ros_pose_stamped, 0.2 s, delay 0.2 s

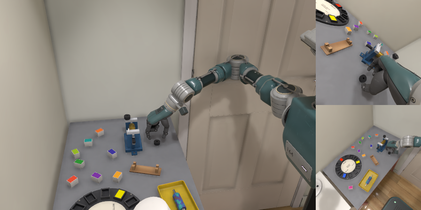R 488 -339 906, 0 0 -100, 100 1 0, 27, tips 15 18 124, 15 76 125, 6 43 74, -10 40 66, -22 39 59. Base. Camera 618 596 1610, -12 -85 -50, -99 14 1
pose: {position: {x: 0.4881, y: -0.3385, z: 0.9063}, orientation: {x: 0.702, y: 0.712, z: 0.000, w: 0.002}}
gripper: {position: 0.0267}
thumb: {thumb_x: 0.0147, thumb_y: 0.0179, thumb_z: 0.1244}
index: {index_x: 0.0151, index_y: 0.0758, index_z: 0.1254}
middle: {middle_x: 0.0063, middle_y: 0.0434, middle_z: 0.0743}
ring: {ring_x: -0.0100, ring_y: 0.0400, ring_z: 0.0658}
little: {little_x: -0.0216, little_y: 0.0394, little_z: 0.0595}
base: {forward: 0.0000, left: 0.0000, turn_left: 0.000}

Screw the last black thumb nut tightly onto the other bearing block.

pose: {position: {x: 0.4870, y: -0.3403, z: 0.8893}, orientation: {x: 0.702, y: 0.712, z: 0.000, w: 0.002}}
thumb: {thumb_x: 0.0143, thumb_y: 0.0172, thumb_z: 0.1243}
index: {index_x: 0.0150, index_y: 0.0759, index_z: 0.1254}
middle: {middle_x: 0.0063, middle_y: 0.0436, middle_z: 0.0736}
ring: {ring_x: -0.0100, ring_y: 0.0401, ring_z: 0.0657}
little: {little_x: -0.0210, little_y: 0.0391, little_z: 0.0596}
